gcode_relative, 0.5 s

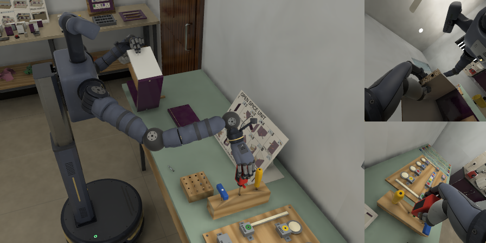R 559 -690 1081, 3 0 -100, 7 -100 0, 35, tips 15 21 124, 20 71 125, 3 72 125, -12 72 122, -28 67 110. L 393 232 1209, -4 -93 -37, 2 37 -93, 9, tips 15 -34 124, 23 -58 125, 6 -58 125, -10 -43 56, -22 -42 51. Base. Camera -46 -1445 2086, 31 72 -63, 92 -39 1

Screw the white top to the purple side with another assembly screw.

T1 G91 G1 X0.3 Y-1.0 Z-1.3 A0.0 B0.0 C0.0 S20.6
T1 M100 (thumb) 2.1 1.0 -1.0
T2 G91 G1 X0.0 Y0.0 Z0.0 A0.0 B0.0 C0.0 S0.0
